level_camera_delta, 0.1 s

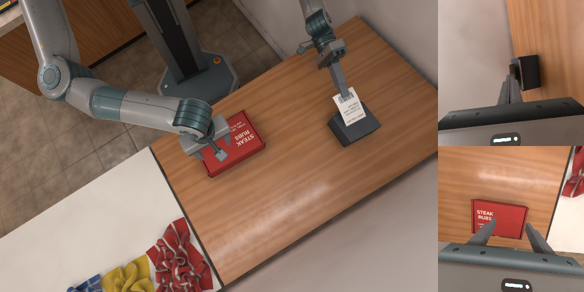R -130 723 194, -1 100 0, -88 0 -48, 83. L 304 804 391, 28 25 -93, -12 97 23, 0. Base. Camera 922, -15 95 27, 99 16 0

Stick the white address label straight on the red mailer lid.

R501501499500500500500 L474474499500500500500 B500500500
